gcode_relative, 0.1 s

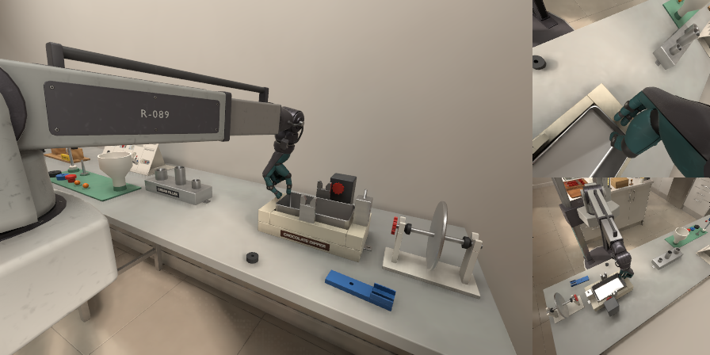R 659 -182 114, 5 -47 -88, 0 88 -47, 20, tips 15 30 122, 24 65 123, 6 65 123, -8 31 78, -18 32 69. Base. Camera -76 -400 416, 89 34 -31, 36 -93 3

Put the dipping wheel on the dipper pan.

G91 G1 X-0.3 Y-1.0 Z1.9 A0.0 B0.0 C0.0 S22.2
M100 (thumb) 0.1 -2.1 0.0
M100 (index) 0.2 2.1 0.7
M100 (middle) 0.0 2.1 0.0
